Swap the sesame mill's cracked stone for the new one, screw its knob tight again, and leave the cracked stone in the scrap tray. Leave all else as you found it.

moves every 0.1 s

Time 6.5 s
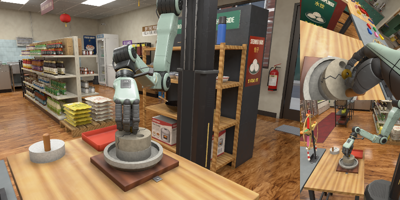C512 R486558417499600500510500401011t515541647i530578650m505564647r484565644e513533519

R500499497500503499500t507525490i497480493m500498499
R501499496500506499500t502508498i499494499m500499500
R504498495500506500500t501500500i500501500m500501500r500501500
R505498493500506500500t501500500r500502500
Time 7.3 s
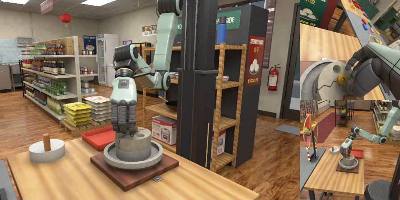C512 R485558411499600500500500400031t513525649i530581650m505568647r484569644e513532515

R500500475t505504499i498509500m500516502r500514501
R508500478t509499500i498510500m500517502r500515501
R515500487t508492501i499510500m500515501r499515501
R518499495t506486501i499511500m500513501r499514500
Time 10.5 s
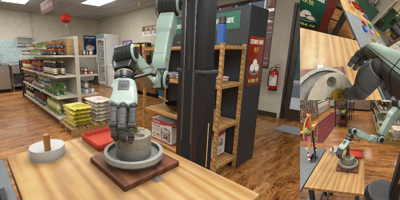C512 R487557403500600500501500400059t509519647i527597650m505597650r484597645e512529508

R519501506t511504501
R516501512t512498501
R508502517t511492502
R499502519t506489501
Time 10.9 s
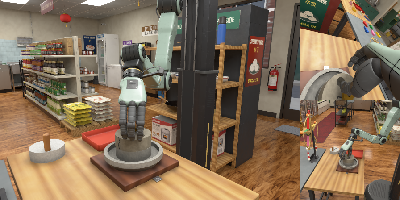C512 R492557407500600500501500400053t525525648i527597650m505597650r484597645e514531512

R491502516t501487501
R485502510t497488501
R483501502t494491500
R484500495t492496500
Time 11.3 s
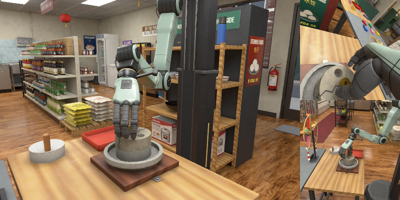C512 R487558410500600500500500400070t526508649i527597650m505597650r484597645e513532514

R488500488t491501500
R494500484t492506500
R502499483t495510500
R509499485t499512500
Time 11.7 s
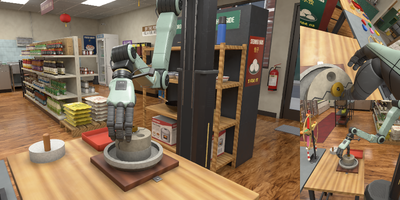C512 R484558405500600500501500400070t512508648i527597650m505597650r484597645e511530510

R515499490t504513500
R519500497t508511500
R519501505t512506501
R516502513t513499501
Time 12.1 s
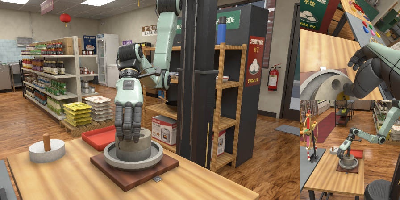C512 R491557404500600500501500400051t516527647i527597650m505597650r484597645e513530509

R508502518t511492502
R499502519t506488501
R491502515t501487501
R487501510t496489501
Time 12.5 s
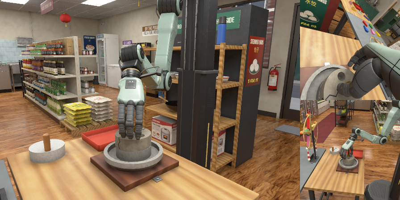C512 R490557410500600500500500400061t528517649i527597650m505597650r484597645e515532514

R490501505t493492500
Rt492496500
Rt492500500
Rt495502500
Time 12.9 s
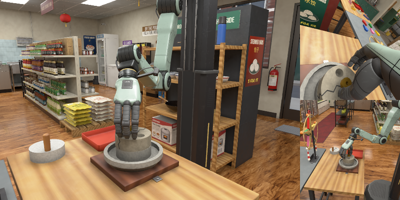C512 R488558411500600500500500400068t520510649i527597650m505597650r484597645e514532515

R499499499t497503500
R493499497t498504500
R488500494t499505500
R489500488t499507499
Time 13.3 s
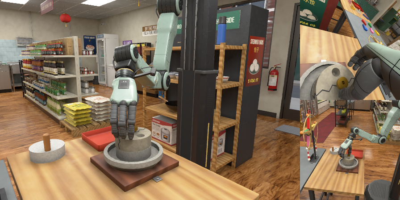C512 R485558410500600500500500400068t518510649i527597650m505597650r484597645e513531513

R494500484t500508499
R502500483t501510499
R510500485t503511500
R516499490t506509500
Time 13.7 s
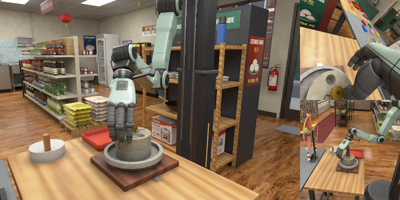C512 R486557403500600500501500400060t512518647i527597650m505597650r484597645e511529509

R519500498t509506501
R518501507t510500501
R514502513t509495501
R506502517t506491501
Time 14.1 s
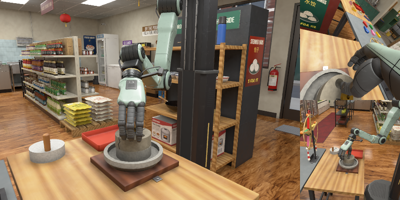C512 R492557406500600500501500400054t524524648i527597650m505597650r484597645e514531511

R499502518t501490501
R491501514t498492501
R486501508t496494501
R484500501t495497500
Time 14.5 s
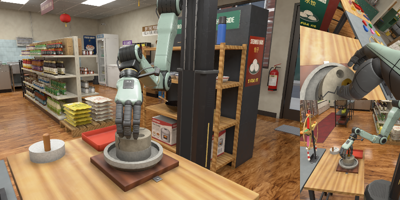C512 R488558411500600500500500400067t524511649i527597650m505597650r484597645e514532515

R484500494t494501500
R489500488t495504499
R495500484t497507500
R503499483t499508500
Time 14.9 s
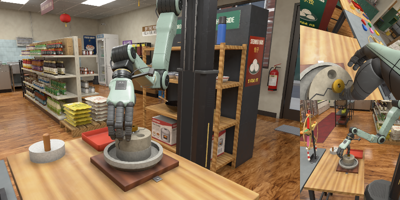C512 R484558406500600500500500400068t515510649i527597650m505597650r484597645e511530511

R510499485t503509500
R516500491t506507500
R518501498t507504500
R517501507t509498501
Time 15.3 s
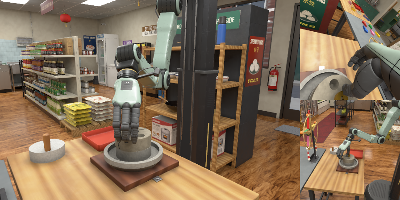C512 R490557403500600500501500400053t517525648i527597650m505597650r484597645e512530508

R514501514t508493501
R506502517t505489501
R498501518t500489501
R491500514t498492500
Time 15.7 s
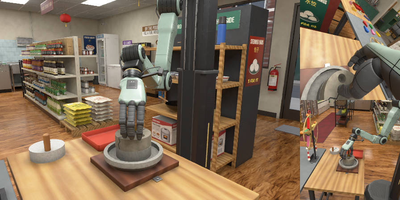C512 R491557410500600500500500400063t525515649i527597650m505597650r484597645e515532514

R487500510t496495500
R492499512500503500500t496498500
R499498516500505500500t496501500
R502498515500505500500t498503500
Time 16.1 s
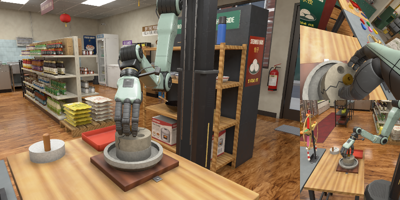C512 R489557416500600499495499400066t520512649i527597650m505597650r484597645e515533518

R502498510501505500500t499504500
R501500504501503500500
R500501500500501500500
hold
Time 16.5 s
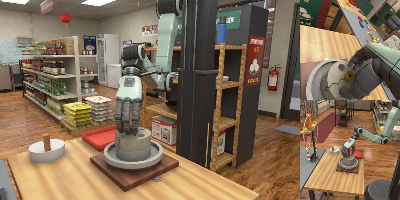C512 R489557417500600500492500400063t520515649i527597650m505597650r484597645e516534521

R500499500
hold
hold
Rt500503500i500496500m500497500r500497500
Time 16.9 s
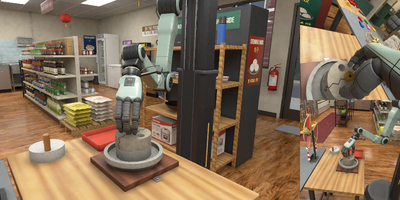C512 R489557417500600500492500400063t520515649i527597650m505596650r484597645e516534521

Rt500505500i500495500m500495500r500495500
Ri500495500r500495500
Rt500504500i500494500m500495500r500495500
Rt500504500i500494500m500495501r500495500
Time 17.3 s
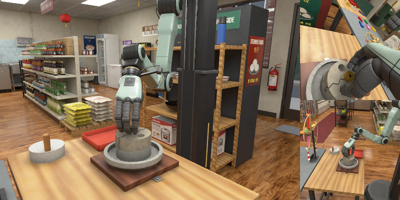C512 R489557417500600500492500400050t520521649i527589650m505590650r484591645e516534521

Rt500504500i500494500r500495500
Rt500505500i500494500m500495500r500495500
Rt500505500i500494500m500494500r500495500
Rt499505500i500494500m500494500r500495500
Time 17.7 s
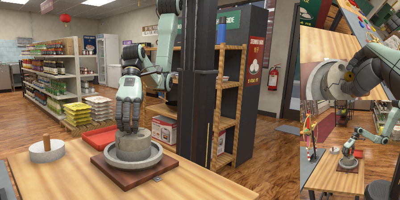C512 R489557417500600500492500400037t520526649i527582650m505583650r484584645e516534521

Rt499505500i500494500m500494500r500495500
Rt500505500i500494500m500494500r500495500
Rt500506500i500494500m500494500r500495500
Rt500506500i500494500m500494500r500495500
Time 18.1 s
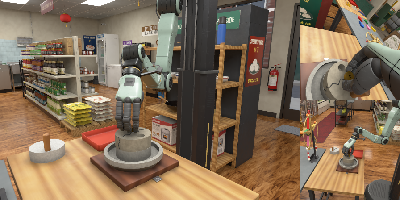C512 R489557417500600500492500400024t520533649i527575651m505577651r484578645e516534521

Rt500506499i500499499m500499499r500495500
Rt500502499i500497499m500498499r500495500
Rt501510497i500492498m500495498r500493500
Rt502519494i500486496m501492497r500494500
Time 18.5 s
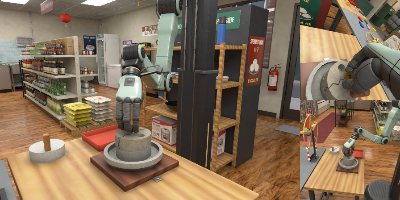C512 R489557417500600500492500400021t520535648i527574650m505576650r484570646e516534521

Rt502525492i500483494m501491496
R500500501500496500500
R500500501500489500500m500491497
R500499501500484500500
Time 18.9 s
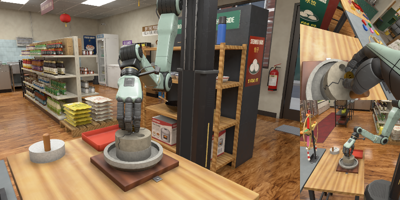C512 R489557417500600500503500400019t520536648i528572650m505575650r484568645e516534520

R500499501500483500500i498485495
R499499501500484500500
R499498501500484500500
R499495501501488500500
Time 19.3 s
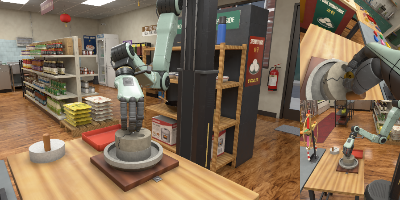C512 R489556418500600500527500404019t520537648i527573650m504576650r484568645e512532517

R499492500501494500500
R500489500
R500487500
R500489500
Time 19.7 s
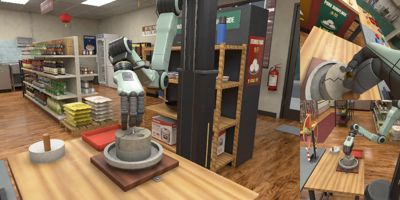C512 R489551418499600500530500405019t520537648i527573650m504575650r484568645e511531514

R500494500
hold
hold
R506503490500504500500
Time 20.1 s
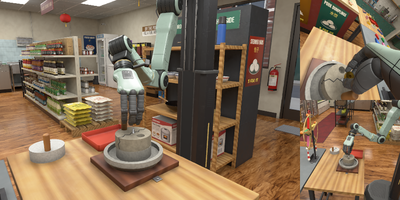C512 R489551417500600500529500404019t519537648i527573650m504575650r484568645e510531513

R512506479500509500500
R517509469500513500500
R520511463499515500500
R522512460499517500500
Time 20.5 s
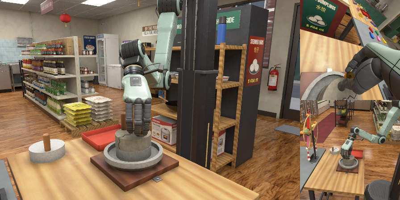C512 R497555403500600501509501400019t519537648i527573650m504575650r484568645e514530509

R522512459499518500500
R523512459499518500500m501490496
R522514459499517501500
R520522464499517501500
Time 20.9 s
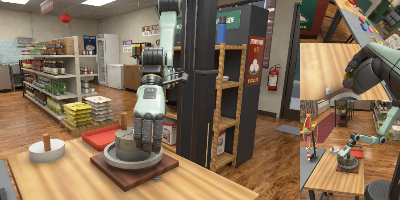C512 R507562385500600501483501402019t520537648i527573650m504575650r484568645e519526499

R517531471499516500500
R510538483499514500500
R503541493499511501500
R501537500499507501500
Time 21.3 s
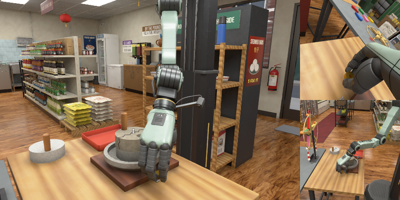C512 R510578379500600501464501407019t520537648i527573650m505575650r484568645e523523494

R500529501499504500500
R499521501499503500500
R499515501
R500508501
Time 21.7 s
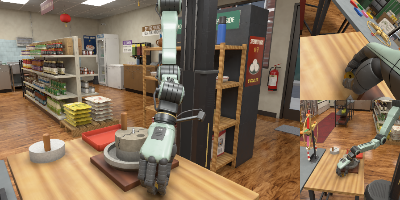C512 R510587379500600501461501408019t520537648i527573650m505575650r484568645e523524494

hold
R500500500
hold
Rt501519495i500488496m501492497
Rt501512498i500500499m501496498r500501500
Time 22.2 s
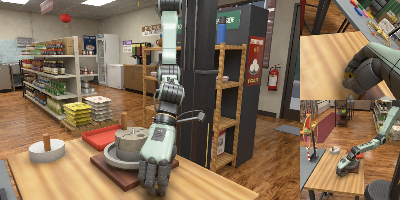C512 R510587379500600500461500408019t519536648i527573650m505575650r484568645e523524494

Rt498483504i500533499m500520500r499515502
Rt501445495i502566487m500553493r498548499
Rt499428483i500571478m500568483r499569488
Rt501444477m501555478r501566477
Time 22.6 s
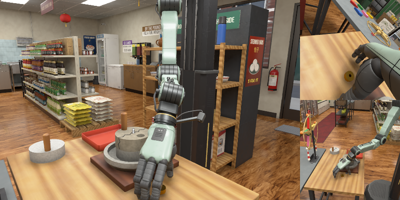C512 R510587379500600500461500408116t519476641i528643635m505636640r482627641e523524494

Rt499470480r502538480
Rt500488489i500507494m500511492
Rm500504496r500507494
Rm500502498r500504497
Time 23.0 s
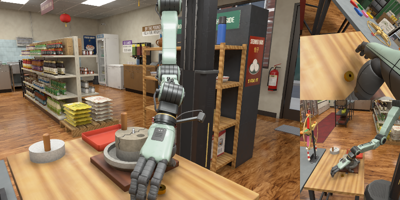C512 R510587379500600500461500408116t519457626i528655626m505655627r484655623e523524494

R500498500t500502501i500499501m500498502r500499502
R500487500t500506504i500495505m500494506r500494506
R499474502499500498500t500509509i500492508m500491509r500491509
R493468512497500494500t500511510i500490510m500490510r500490509
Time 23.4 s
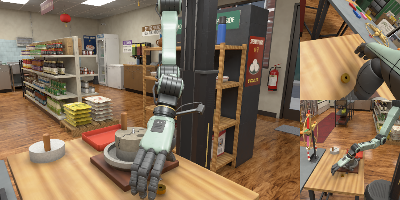C512 R510579380502600499461500408116t519464633i528649632m505648635r484648631e523524495

R487468523495501489500t500511508i500489509m500493506r500495504
R481471533494501486500t500502502i500495504m500495504r500494504
R477474541494501485500i500496503m500496503r500496503
R475475544493501484500t500498499m500497502
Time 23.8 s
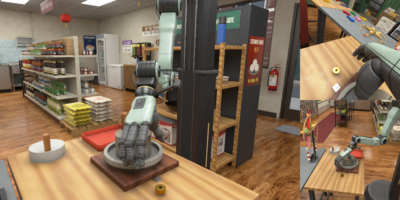C512 R502567394522597489460499409116t519469637i528641639m505641641r484641636e519531509

R475476544493501484500t500501500
R476477544494501484500
R477477543494501484500t500502501i500499500
R480480537495501486500t500505503i500496502m500497501
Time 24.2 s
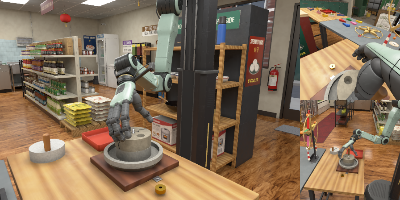C512 R493556413543588479458499409116t519471638i528639640m505640641r484640637e516535524

R483485529496501489500t500502501i499500500m499500500
R490492517498500493500i500501500m500501500
R497497506i500502499
hold
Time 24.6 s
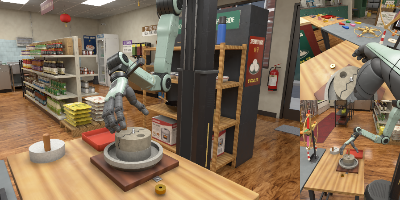C512 R490552419550583476458500409116t519473639i527639641m505640641r484640637e515536529

R500500499
R499501500
R499507500
R499515500
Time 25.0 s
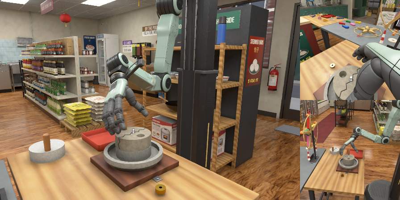C512 R489555419550583477458500409116t519473639i527639640m505640641r484640637e515536529

R500521500
R500523500
R500522500
R500519501
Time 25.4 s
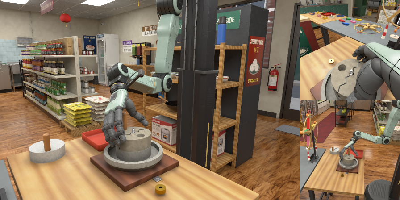C512 R489564418551583477458500409116t519473639i527639640m505640641r484640637e516536530

R500512501
hold
hold
R500500500t500501501i500499501m500498501r500499501
Rt500504503i500495503m500495503r500495503
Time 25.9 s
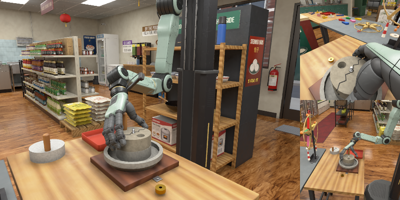C512 R489566419550583477458500409116t519473640i527639641m505639642r484640637e517536531

Rt500505503i500495504m500494504r500495504
Ri500495503m500495503r500495503
Rt500502501i500495503m500495503r500495503
Rt500501501i500498501m500495503r500494503
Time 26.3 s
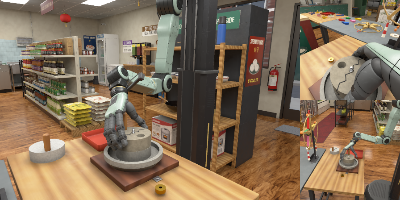C512 R489566419550583477458500409116t519478642i527634645m505632646r484633642e517536531

R500500500t500501501m500495503r500495503
Rt500503502m500499500r500496503
Rt500505503m500500499r500496502
Rt500505503r500495501
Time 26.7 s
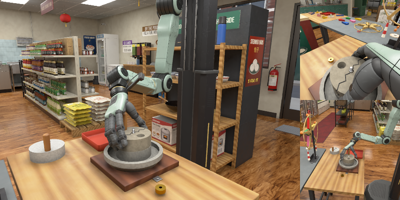C512 R489566418550583476458500409116t519482645i527634645m505631647r484627645e517536531

Rt500505503r500494500
Rt500505502r500501500
Rt500506502
hold
Rt500503501
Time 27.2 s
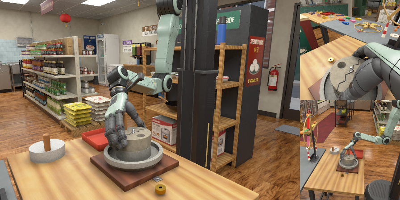C512 R489566419550583477458500409116t519489648i527634644m505631647r484628645e517536531

hold
Rt500503501i500495502m500498501r500498500
Rt501529504i500482505m500491501r500494501
Rt502554501i499469507m500484502r500492502
Rt502564497i499464506m500480502r501491502
Rt501557496i499463506m500479502r501497501
Rr501496501
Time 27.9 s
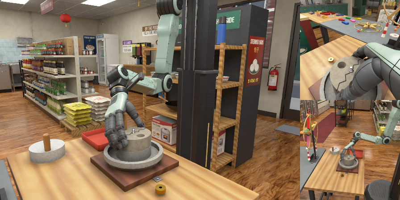C512 R489566419550583477457501409113t521499650i527631645m505630647r483627645e517536531

Rr501495502
Rt500555496r501488502
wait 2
R500497500r501496501
R500492500t499557496r501498501
